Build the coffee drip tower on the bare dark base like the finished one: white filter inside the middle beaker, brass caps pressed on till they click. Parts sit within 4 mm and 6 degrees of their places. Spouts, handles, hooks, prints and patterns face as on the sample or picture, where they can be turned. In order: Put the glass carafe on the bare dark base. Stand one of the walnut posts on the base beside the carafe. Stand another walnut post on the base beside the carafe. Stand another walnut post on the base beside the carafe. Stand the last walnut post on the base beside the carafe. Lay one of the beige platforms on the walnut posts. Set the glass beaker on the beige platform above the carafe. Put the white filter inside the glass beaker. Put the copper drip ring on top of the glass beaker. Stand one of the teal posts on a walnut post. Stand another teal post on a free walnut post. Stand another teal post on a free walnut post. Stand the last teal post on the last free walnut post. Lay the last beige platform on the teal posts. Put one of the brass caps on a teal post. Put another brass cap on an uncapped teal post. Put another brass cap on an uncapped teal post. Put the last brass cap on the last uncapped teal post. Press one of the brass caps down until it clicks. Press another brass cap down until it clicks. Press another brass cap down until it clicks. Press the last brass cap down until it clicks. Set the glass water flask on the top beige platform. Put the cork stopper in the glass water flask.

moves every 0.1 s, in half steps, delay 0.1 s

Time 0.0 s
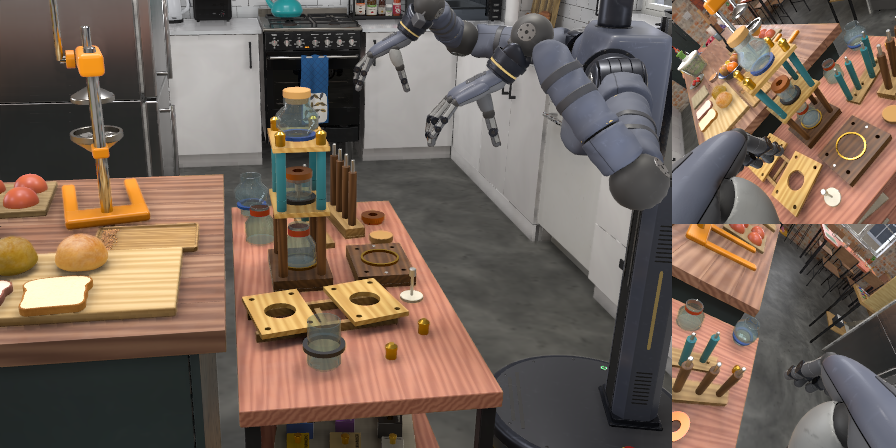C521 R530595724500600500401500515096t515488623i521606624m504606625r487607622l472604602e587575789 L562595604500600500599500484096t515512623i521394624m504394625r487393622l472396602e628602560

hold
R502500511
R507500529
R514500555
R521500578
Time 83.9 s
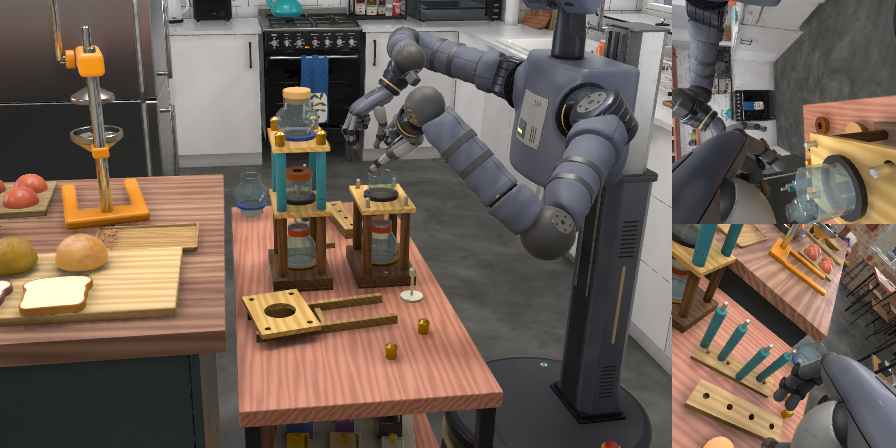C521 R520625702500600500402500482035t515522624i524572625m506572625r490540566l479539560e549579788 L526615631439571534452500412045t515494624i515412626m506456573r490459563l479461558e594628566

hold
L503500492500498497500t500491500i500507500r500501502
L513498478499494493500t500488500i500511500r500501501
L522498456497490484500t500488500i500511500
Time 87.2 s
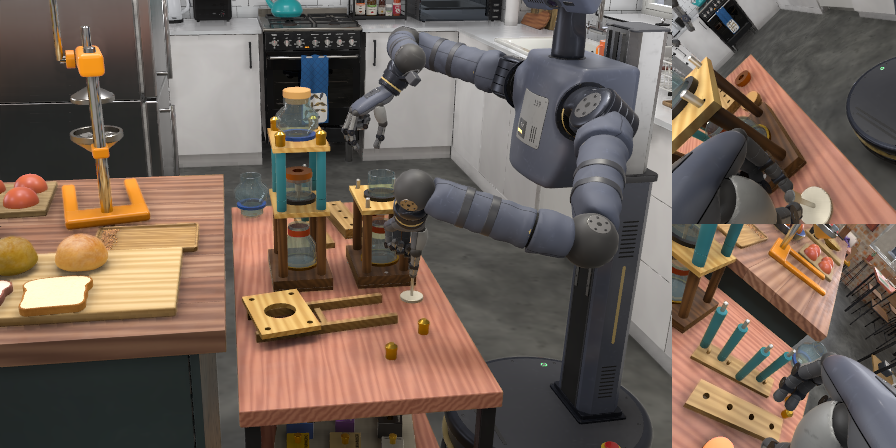C521 R520625702500600500402500482035t515522624i524572625m506572625r490540566l479539560e549579788 L540659598500600500502500400003t515467624i516441626m506456575r490460566l479461560e610628559

L500496500t501493498i501509497m500500497r500500497l500500498
L500482500t502489496i502511496
L500464500m500500497r500500497l501500497
L499438493t502488496i502511496m500500497r500500497
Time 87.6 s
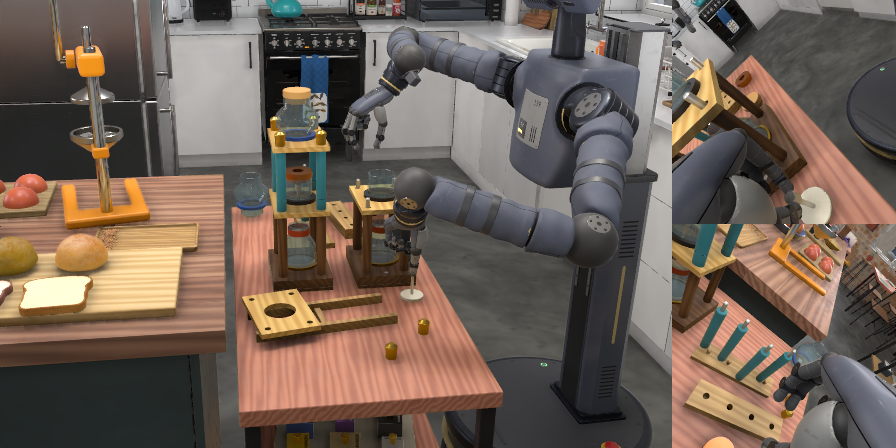C521 R520625702500600500402500482035t515522624i524572625m506572625r490540566l479539560e549579788 L539657598500600500502500400002t515467624i516443625m506456572r490460564l479461558e610627559

L498418486m500500497r500500497l501499498
L497406484t501489497m500500497r500500497l501500498
L492402488m500500497r500500497l500500498e469458495
L489402502e466446495
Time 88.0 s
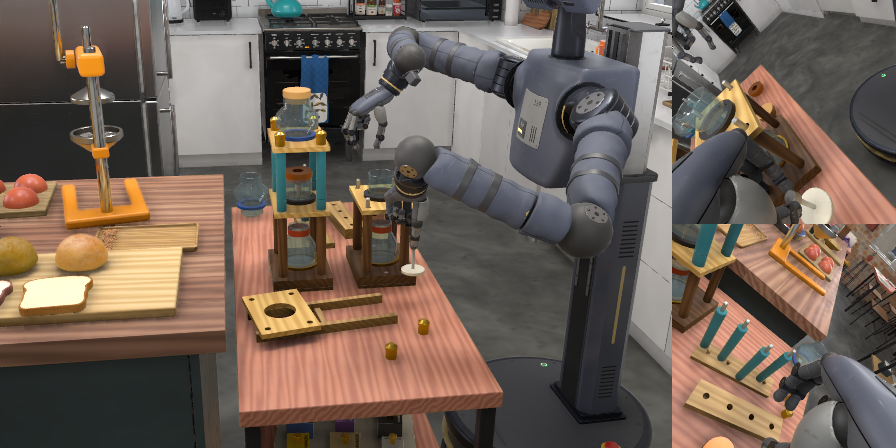C521 R520625702500600500402500482035t515522624i524572625m506572625r490540566l479539560e549579788 L539640596500600500502500400002t515466624i516443625m506456569r490460561l479460555e606622558

L486402518m500500497r500499497l500500498e462440499
L484406533e459440505
L482412543m500500497l500499498e455438510
L480416553e452448518
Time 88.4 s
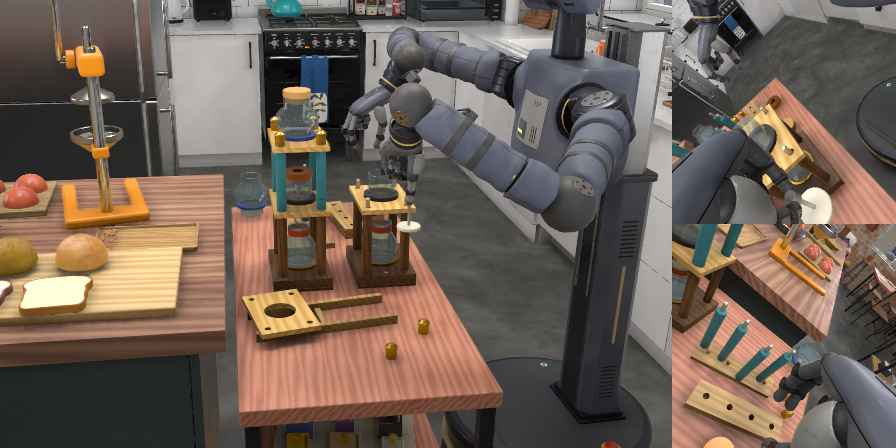C521 R520625702500600500402500482035t515522624i524572625m506572625r490540566l479539560e549579788 L536619599500600500502500400002t515466624i516443625m507456565r490459558l479460553e598609558

L479422561m500499498r500499499e445456528
L477434571e449454530
L476446578t502488497r499499499l500499499e451454533
L474462582
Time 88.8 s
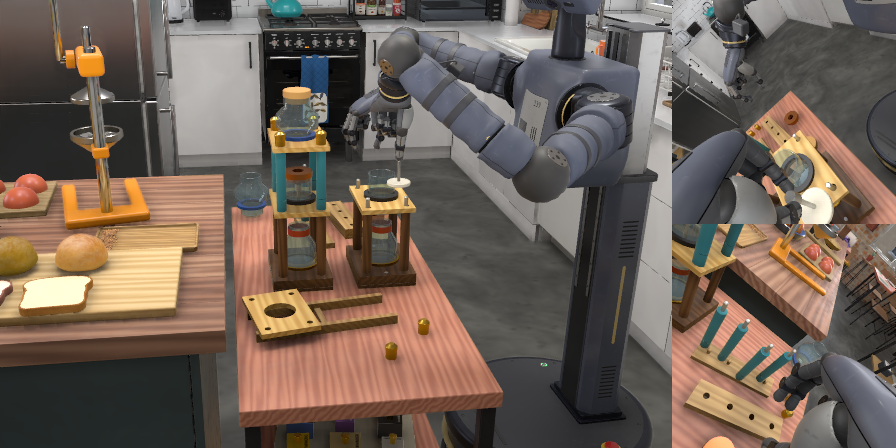C521 R520625702500600500402500482035t515522624i524572625m506572625r490540566l479539560e549579788 L532603610500600499502499400002t515466624i516443625m507455563r490459557l478459552e586598563

L477478579
L481498560
L488512538
L496522517
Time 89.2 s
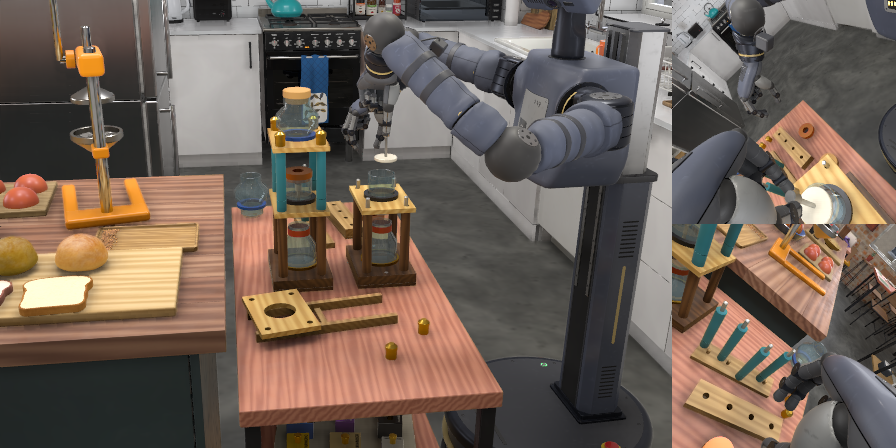C521 R520625702500600500402500482035t515522624i524572625m506572625r490540566l479539560e549579788 L527596628501600499502499400002t516466624i516443625m507455563r490458556l478458551e577593571

L500524503
L500516497
hold
hold
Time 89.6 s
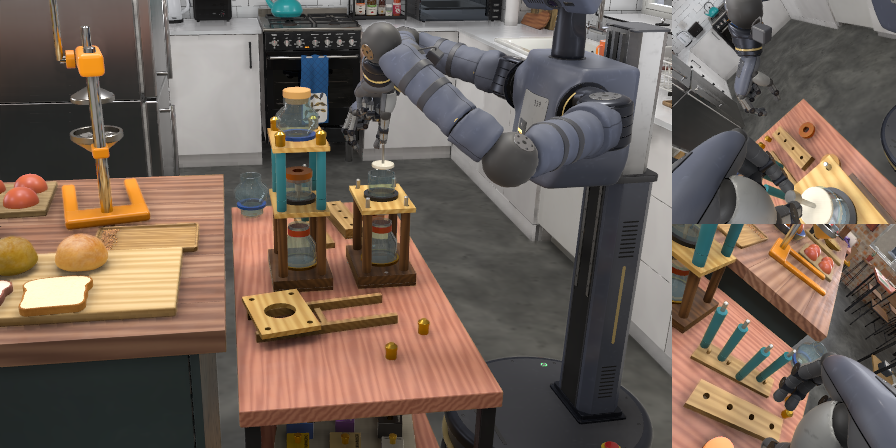C521 R520625702500600500402500482035t515522624i524572625m506572625r490540566l479539560e549579788 L525601631500600500502500400002t516466624i516443625m507455563r490458556l478458551e576596572

hold
L499512501501500501500
L497524503
L499528501
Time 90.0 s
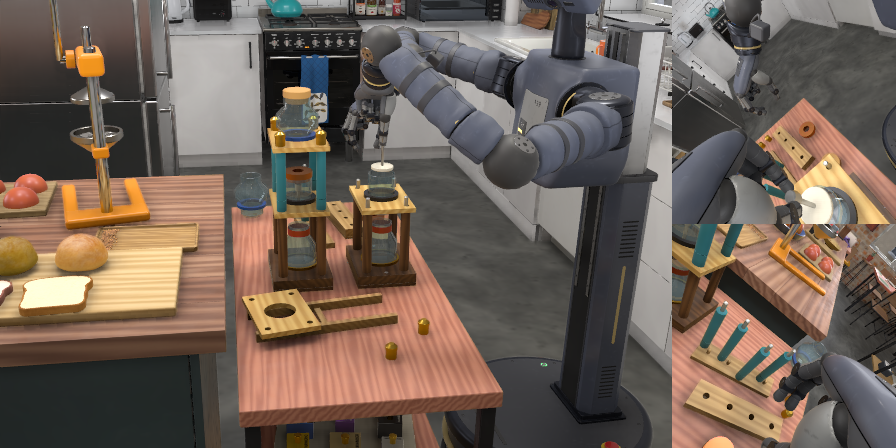C521 R520625702500600500402500482035t515522624i524572625m506572625r490540566l479539560e549579788 L525603631500600500502500400002t516466624i516443625m507455563r490458556l478458551e577597571

L500530500
L500542500
L500552500e516524488
L501556499
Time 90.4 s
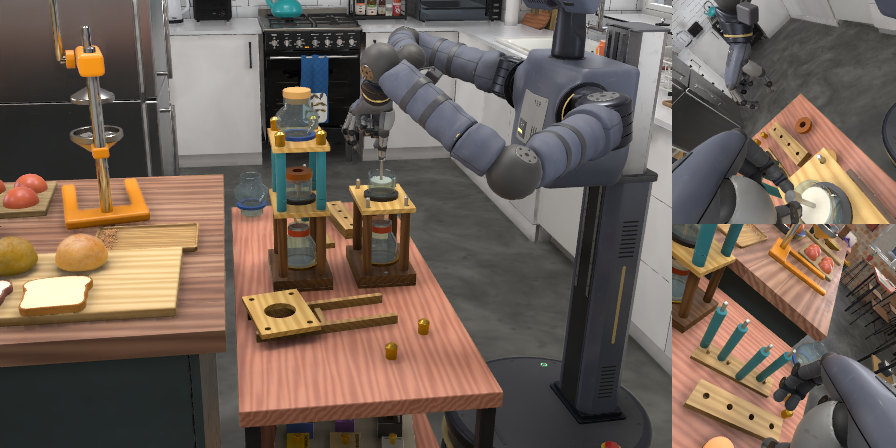C521 R520625702500600500402500482035t515522624i524572625m506572625r490540566l479539560e549579788 L525611632500600500502500400002t516466624i516443625m507455563r490458556l478458551e578601570

L501552499
L501540499
L500526500
L500512500
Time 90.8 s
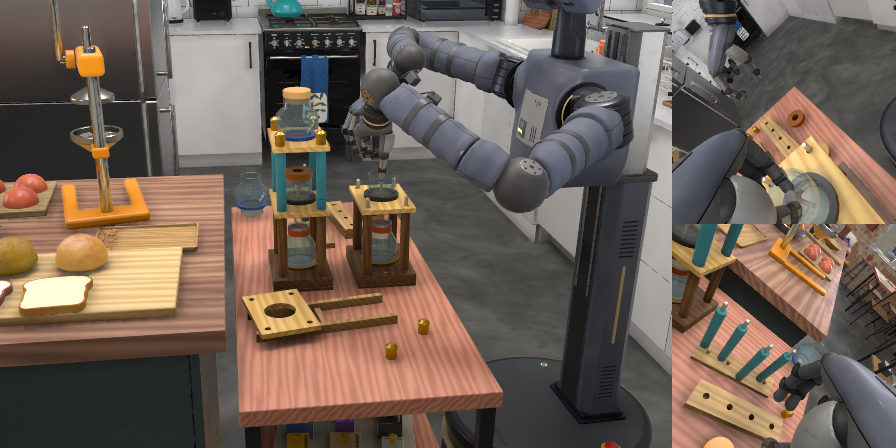C521 R520625702500600500402500482035t515522624i524572625m506572625r490540566l479539560e549579788 L525621631500600500502500400002t516466624i516443625m507455563r490458556l478458551e581606568

hold
hold
R503512500499508501500t500496500i500504500m500505500 L500500500t501491497i501508497r500499500
R504526502496516501500t500487500i500512500m500513500 Lt500497499i500503499
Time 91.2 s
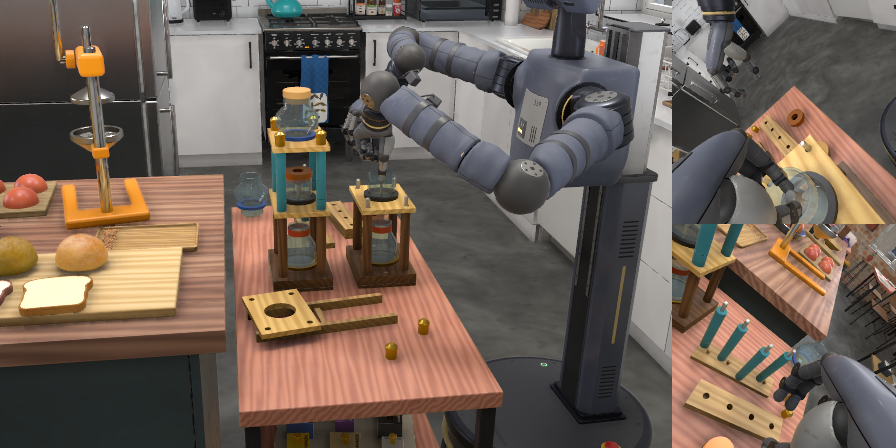C521 R520625702500600500401500483036t515522624i524572625m506572625r490540566l479539560e549579788 L525622631500600500502500400002t516466624i516443625m507455563r490458556l478458551e582607568

R505538503493524501500t500481500i500519500m500519500 L500498500t500501500i500499500r500501500
R508546506491530502500t500484500m500515500 L500496500t500503500i500498500r500501500
R510550505493534504500 L500486500t500503500i500497500
R510552505493534501500 L500472497500498500500
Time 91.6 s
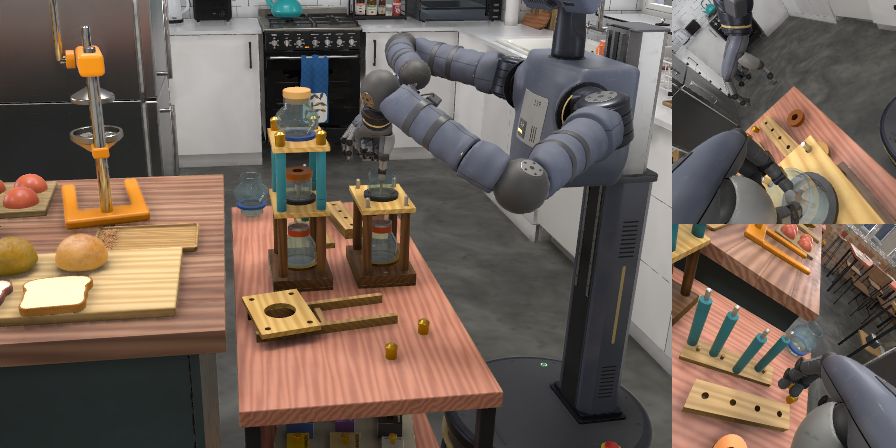C521 R522633703498600495400498500070t515505625i524590625m506589625r490540566l479539560e547583786 L525621631500600500502500400004t516467624i516441625m507455563r490459556l478458551e581607568

R508550503493534501500 L498470491500486500500
R510550505491534502500 L498476483500474500500i500499500m500502503r500501502l500501504
R511550503491532502500 L495482467500468500500i500499500m500501503r500501506l500501503
R510552502493532504500 L492490451500464500500m500501507r500501505l501502506
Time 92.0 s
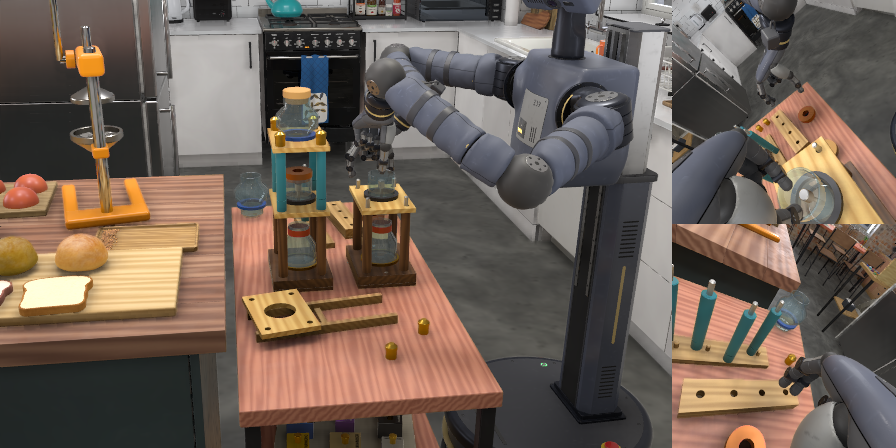C521 R524646703494599489404498529076t515501625i524592625m506592625r490540566l479539560e543589782 L525615628500600500515500401007t515469624i516439625m507456564r490459557l478459553e582604567

R507552502493534504500 L489498443500462500500l501500503
R505550503493534501500e487528474 L488502438500464500500r500500502l500500503
R505548503493532501500e489518475 L485506435500464500500m500500502r500500502l500500502e540492473
R504544502493528501500e490514477 L481510434500462500500m500500502r500500502
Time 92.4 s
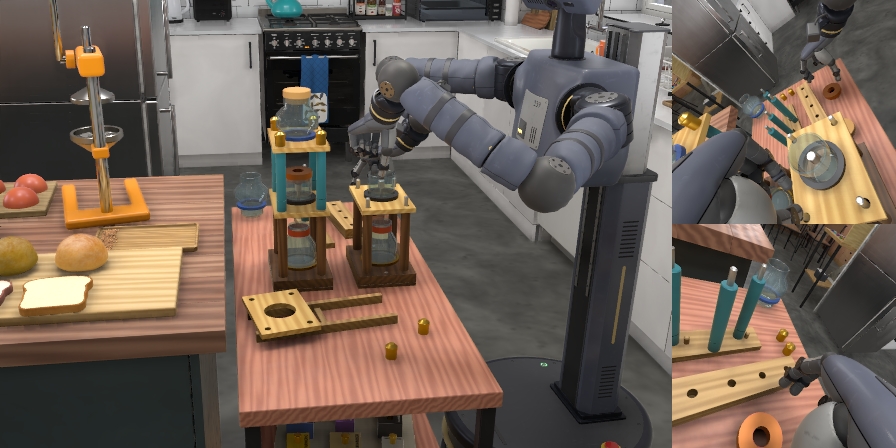C521 R525657704489598486415499553076t515501625i524592625m506592625r490540566l479539560e541597776 L522615615500600500543500409007t515469624i516438625m507456570r490460562l478460557e590603561

R503536500496518501500e491504478 L477514432500462500500m500500502r500500502
R501526501499508501500e495500488 L473520430499464501500m500500502r500500502l501500501
R500512500499504501500e498500494 L467522430499464501500m499500502r500500502
R500504500e499498501 L464522433500464500500
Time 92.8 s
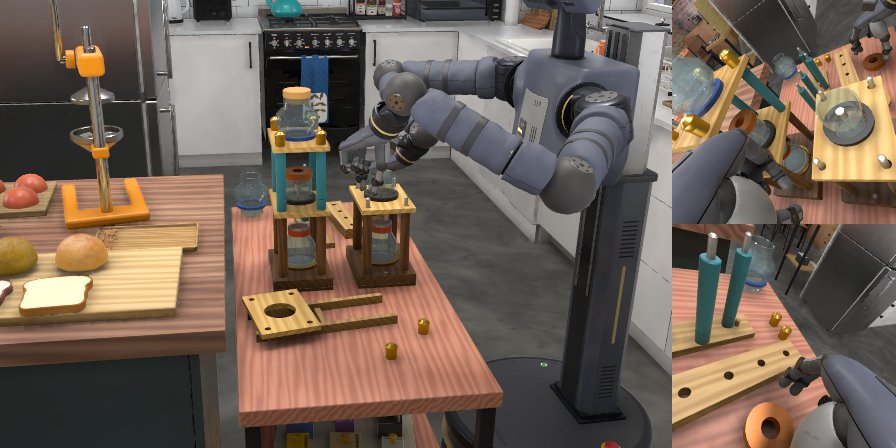C521 R525664704487598484422499563076t515501625i524592625m506592625r490540566l479539560e539599772 L516618600500600500567500425007t515469624i516438625m507457573r490460565l479460559e598602557

L463524434500464500500m500500501l500501501
L463524437499466501500
L470520451499474501500
L481512469500484500500
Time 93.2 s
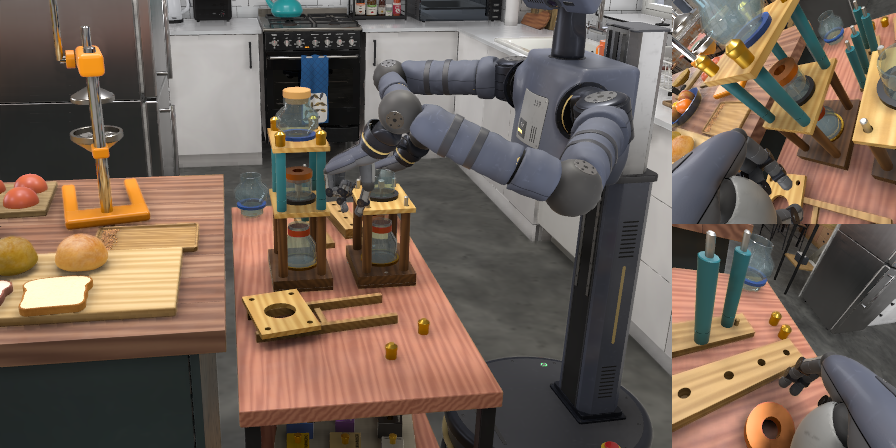C521 R525665704486598484422500563076t515501625i524592625m506592625r490540566l479539560e539598772 L508624586500600500584500445007t515469624i516438625m506457574r490460566l479461560e599603556

L492504485500492500500
L497500497
L500500500
hold
R500502500t500504500i500495500m500496500
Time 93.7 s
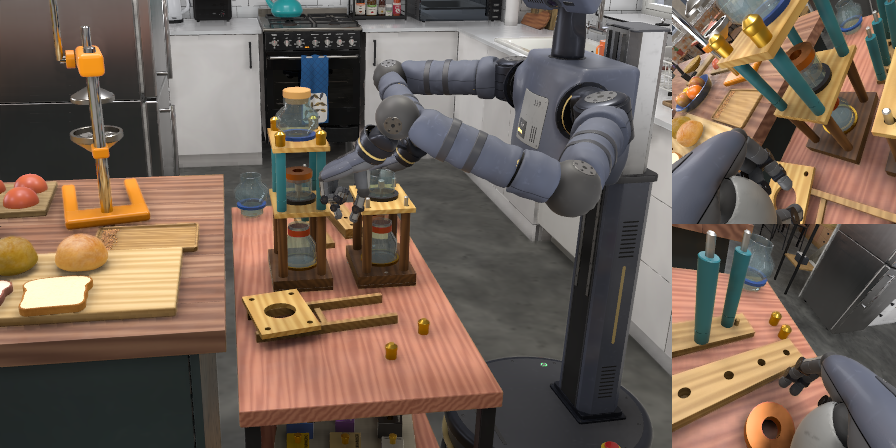C521 R525664704486598484422500563076t515501625i524592625m506592625r490540566l479539560e539598772 L506625583500600500587500450007t515469624i516438625m507457574r490460566l478461560e599603556

R500508500i500494500m500495500
R503516500500500497500t500504500i500494500m500495500
R503522500t500504500i500494500m500495500
R500522500t500504500i500494500m500495500
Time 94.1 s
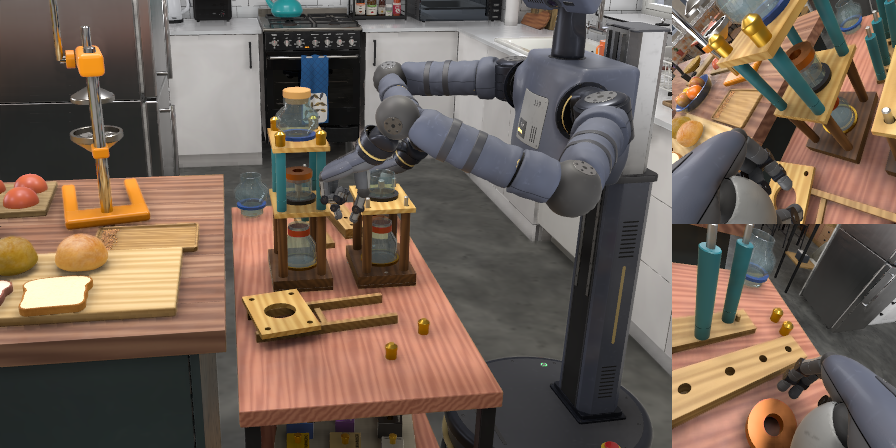C521 R526667704487598484422500563066t515505625i524586625m506587625r490540566l479539560e539599772 L506625583500600500587500450007t515469624i516438625m507457574r490460566l478461560e599604556

R500518500t500504500i500495500m500495500
R500512500t500504500i500495500m500495500
Rt500504500i500499500m500495500
Rt500504500m500495500
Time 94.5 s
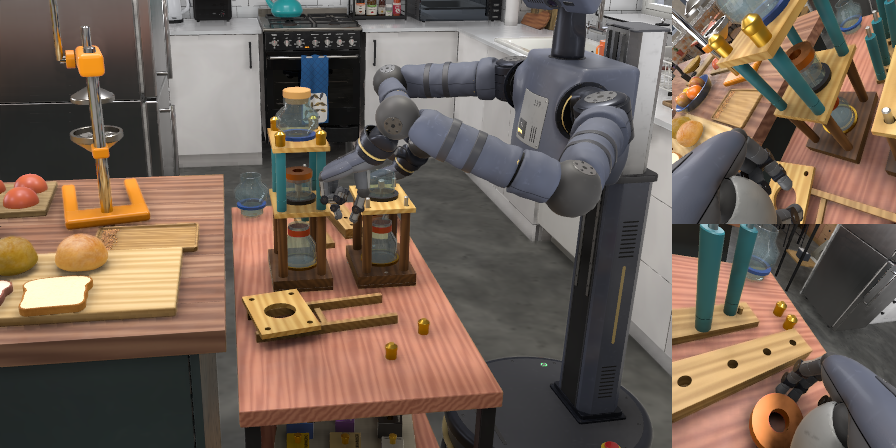C521 R526670704487598484422500563057t515509625i524581625m506581625r490540566l479539560e539602771 L506625583500600500587500450007t515469624i516438625m507457574r490460566l478461560e599604556

Rt500499500i500501500m500498500
Rt500506499i499497500m500498499l500500499
Rt500513499i499493500m500495499r500500497l501500497
R500496500t501519498i499491499m500492498
R500482500500498500500t501517498r500500497l501501497
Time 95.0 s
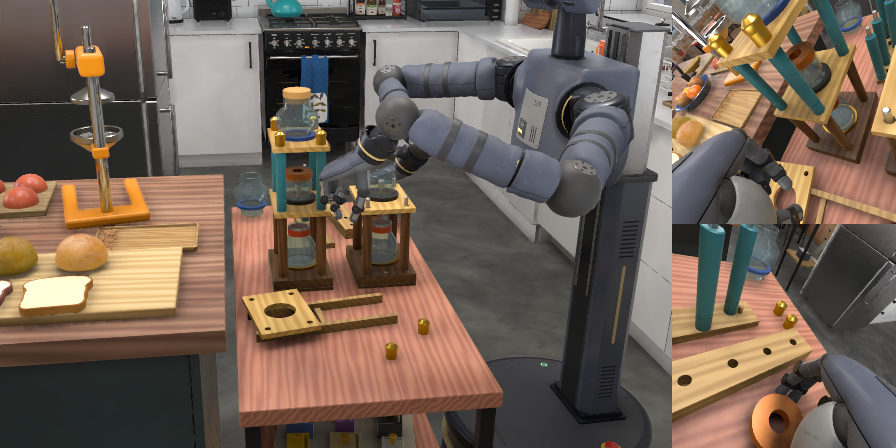C521 R526670704488598484422500563052t515512624i524579625m506579625r490540564l479539558e539602771 L506625583500600500587500450007t515469624i516438625m507457574r490460566l478461560e599604556

R500462494t501518498i499490499m500490498r500500497l501501497
R501440477500494500500r500500497
R501424459500490500500r500500497l500500498e486444469
R499422442500490500500r500500497l500500498e483424448
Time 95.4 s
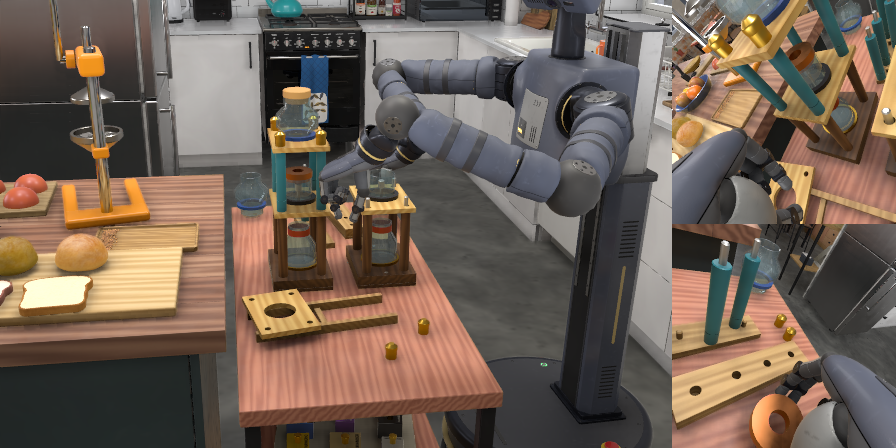C521 R526661701488598483420501560051t515512624i524578625m506578625r490540561l479540555e538598770 L506625583500600500587500450007t515469624i516438625m507457574r490460566l478461560e599604556

R499424429500490500500e486414433
R500426425500490500500r500501498l500501498e491428433
R500424425500490500500e498430435
R502428426500492500500e504430438
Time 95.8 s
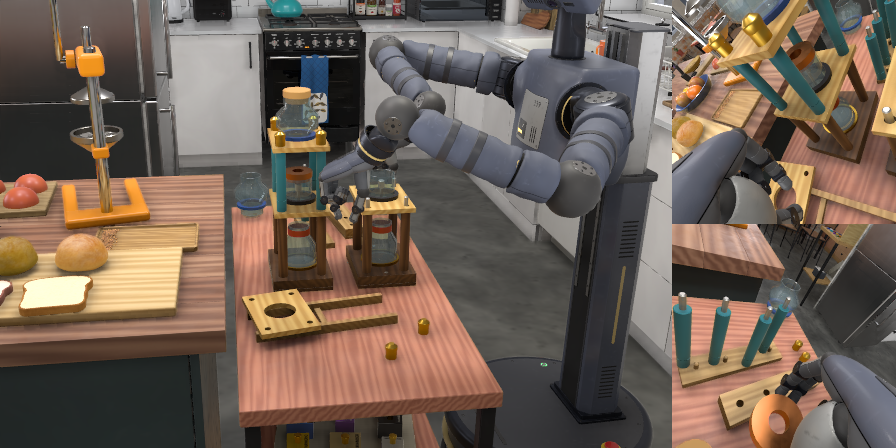C521 R526644685489598483416500554051t515512624i524578625m506578625r491540558l479540552e535581757 L506625582500600500587500450007t515469624i516438625m507457574r490460566l478461560e599604556

R500426425499490501500t501519497r499501499l500501499e508442440
R500426425500490500500
R500426425500490500500
R499430423499490499500r500501499
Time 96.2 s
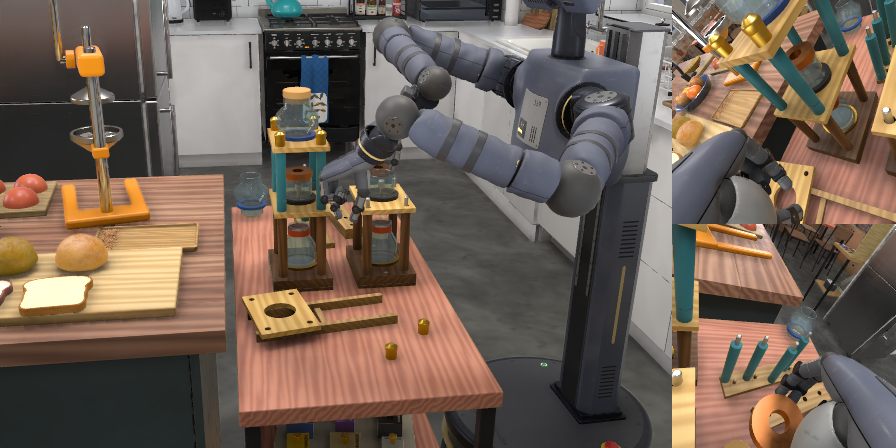C521 R526629670490598482412500548051t515512624i524578626m506578625r490541557l478541551e536568743 L506625582500600500587500450007t515469624i516438625m507457574r490460566l478461560e599603556

R500432422497490500500
R501438416499490501500
R501446411500490500500
R500460409500490500500
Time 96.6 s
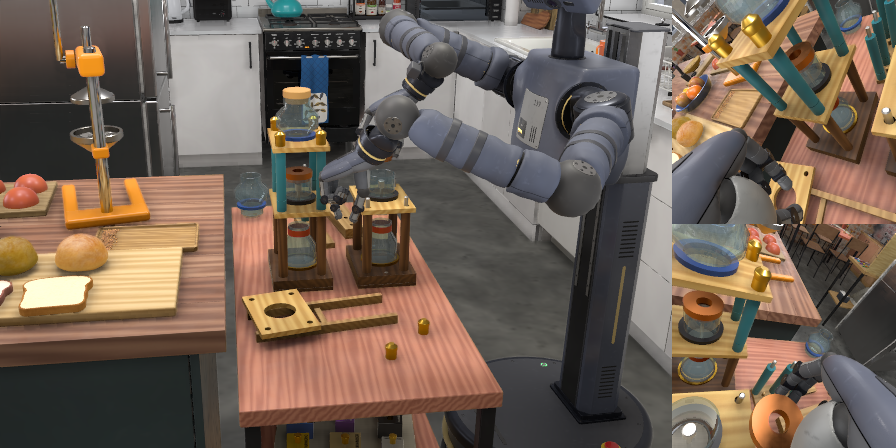C521 R526613650492598481409501541051t515513624i524578626m506578625r490542556l478542551e539561730 L506625583500600500587500450007t515469624i516438625m507457574r490460566l478461560e599603556

R500474412499490501500
R500492433499490501500
R501506459499492501500
R498518483499494501500
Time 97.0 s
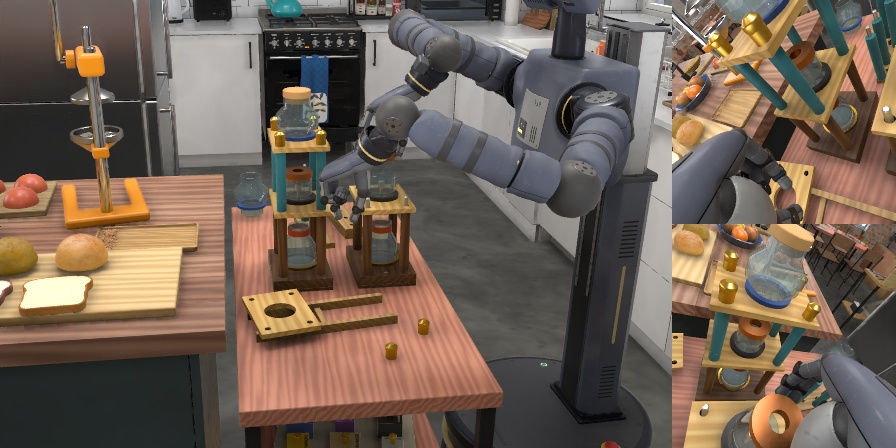C521 R526609633494598481406500534051t515513624i524578626m506578625r490542556l478542551e544560714 L506625582500600500587500450007t515469624i516438625m507457574r490460566l478461560e599603556

R499524496
R500516503
R501504501
hold
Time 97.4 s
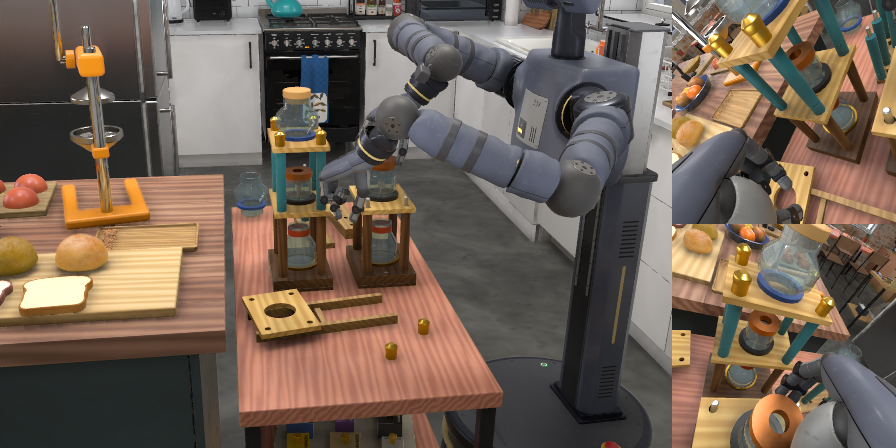C521 R526613631494598481405500532051t515513624i524578626m506578625r490542556l478542551e544562713 L506625583500600500587500450007t515469624i516438625m507457574r490460566l478461560e599604556

hold
R499506501491500502500
R497514503483500505500
R496516504486500505500
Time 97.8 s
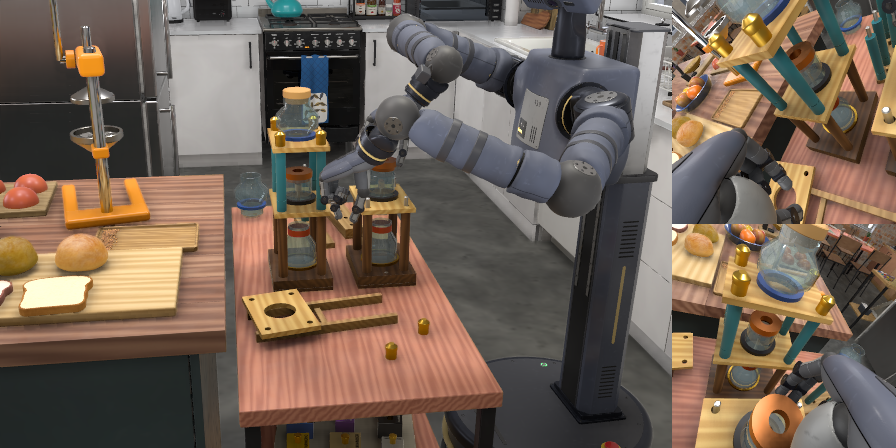C521 R526614631492597476405500532051t515513624i524578626m506578625r490542556l478542551e543563714 L506625582500600500587500450007t515469624i516438625m507457574r490460566l478461560e599603556

R499512501490496504500
R501506501496486504500
R500502503500476503500
R498500504503470503500
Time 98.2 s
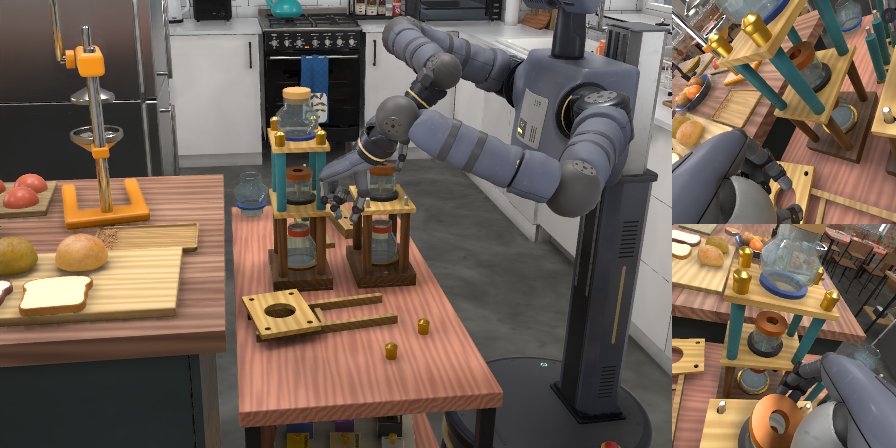C521 R525616631492595470403499525051t515513624i524578626m506578625r490542556l478542551e541564718 L506625582500600500587500450007t515469624i516438625m507457574r490460566l478461560e599604556

R500500503503466503500
R500500503501468501500
R499500501501474501500
R500500500507496499500
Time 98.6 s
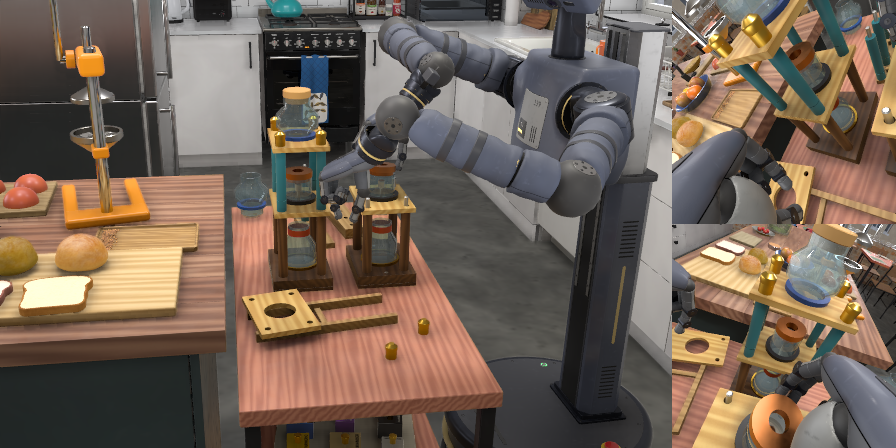C521 R525616632497595470400497501051t515513624i524578626m506578625r490542556l478542551e539565725 L506625583500600500587500450007t515469624i516438625m507457574r490460566l478461560e599604556

R500500497512518495500
R500502494512522495500
R500504497510516496500e505510469
R500502500
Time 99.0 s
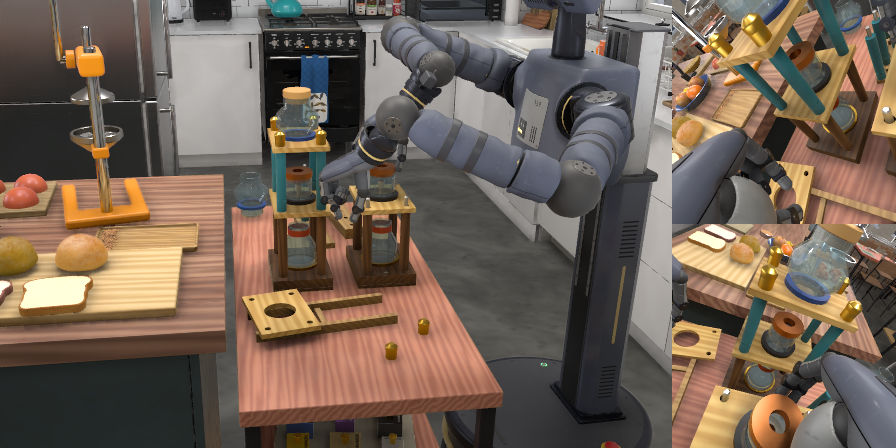C521 R525617631498597476400500509051t515513624i524578626m506578625r490542556l478542551e540564721 L506625582500600500587500450007t515469624i516438625m507457574r490460566l478461560e599604556

hold
hold
hold
hold
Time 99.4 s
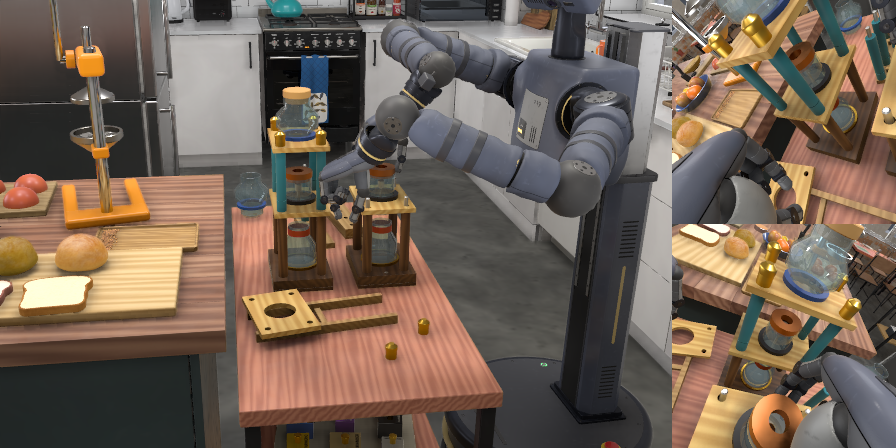C521 R525617632498598479401500512051t515513624i524578626m506578625r490542556l478542551e540566719 L506625583500600500587500450007t515469624i516438625m507457574r490460566l478461560e599604556

hold
R500504500t500518497r500501500
R500508500
hold
hold
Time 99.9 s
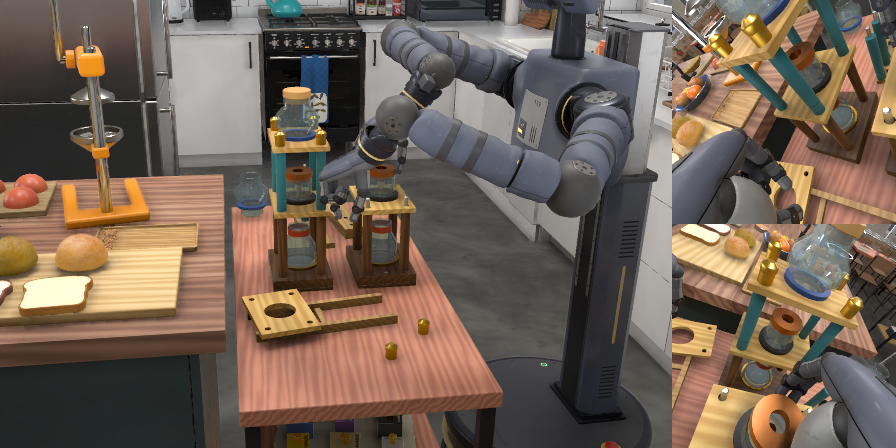C521 R525618631498598479401500512051t515512624i524578626m506578625r490542556l478542551e540566719 L506625583500600500587500450007t515469624i516438625m507457574r490460566l478461560e599604556

Rt500514499i500493499m500493499
R500498500t500505500i500498500m500498500
Rt500499500i500501500m500501500
R500496500t500498500i500502500m500502500
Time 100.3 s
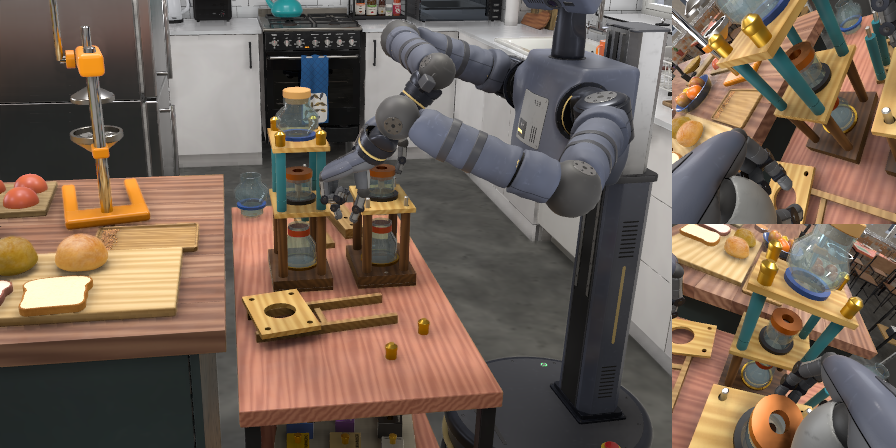C521 R525618631498598479401500512052t515512624i524578626m506578625r490543556l478542551e540566719 L506625583500600500587500450007t515469624i516438625m507457574r490460566l478461560e599604556

R501486501t500497500i500503500m500503500
R501476501t500496500i500504500m500504500
R500474500t500495500i500508500m500508500r500499502l500500503
R500476500t500497500r500498506l500499503
